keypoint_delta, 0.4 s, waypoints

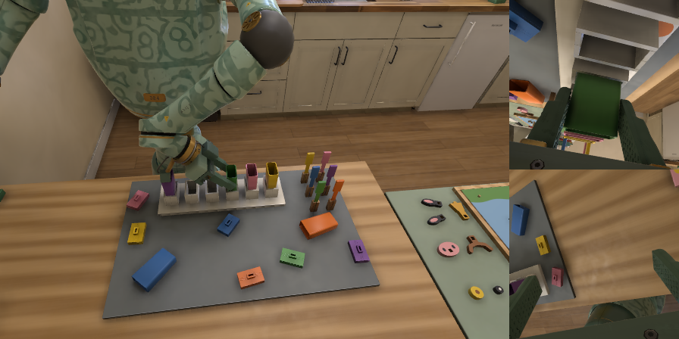R -535 381 415, 38 88 -29, -92 39 -1, 110. L -44 540 494, 69 72 9, -13 0 99, 45. Base. Camera 626, 3 72 70, 100 -4 0

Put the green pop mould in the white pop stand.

R500500500 L500499500498501511501501487
